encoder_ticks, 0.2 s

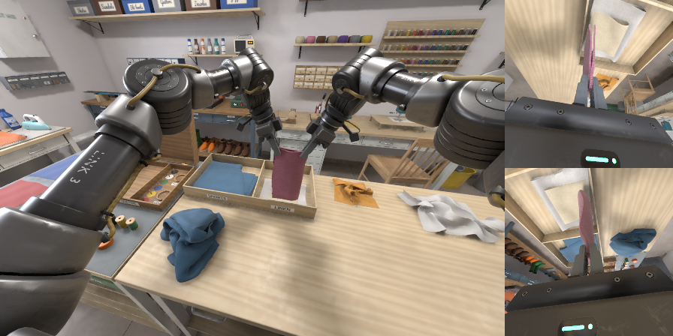R joints 116 1 -114 45 -68 49 54, 673 -38 1158, 5 41 -91, -100 -1 -6, 6. L joints 116 4 -113 47 -68 47 53, 673 54 1158, 6 -41 -91, 100 0 6, 6. Torso joints 737. Base. Camera 136 20 1450, 80 19 -57, 23 -97 0
3367,2060,750,2563,1278,2606,2662,6,3367,2090,764,2588,1269,2587,2655,6,737,0,0,2048

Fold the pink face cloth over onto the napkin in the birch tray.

3354,2066,758,2572,1280,2592,2664,7,3355,2092,767,2590,1271,2582,2655,7,737,0,0,2048
